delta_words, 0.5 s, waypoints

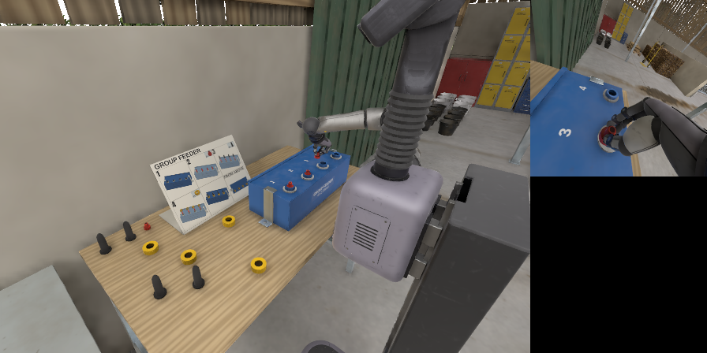R 241 494 1062, -13 94 32, 93 1 37, 9, tips 12 26 104, 21 46 106, 5 48 105, -8 35 50. Base. Camera 713, 0 50 86, 100 0 0

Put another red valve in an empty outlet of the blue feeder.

R left 2 tipaway 0 close 9t502507498i498493498m500500500r500500500 B498498490
